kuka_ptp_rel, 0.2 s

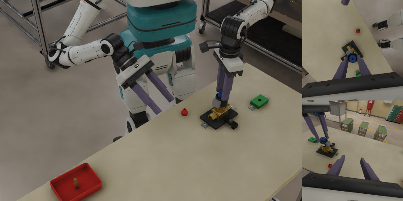R joints 15 42 -9 126 -129 69 4, 524 -201 128, 69 42 -59, 52 -85 0, 63. L joints 87 6 -79 65 82 -99 140, 537 16 117, 0 0 -100, -99 12 0, 36. Torso joints 361. Base. Camera 1388 -600 1004, -69 28 -67, 38 93 0

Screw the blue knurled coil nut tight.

L: PTP_REL {A1 -0.51, A2 -0.14, A3 0.81, A4 -0.10, A5 -0.87, A6 -0.50, A7 12.16}
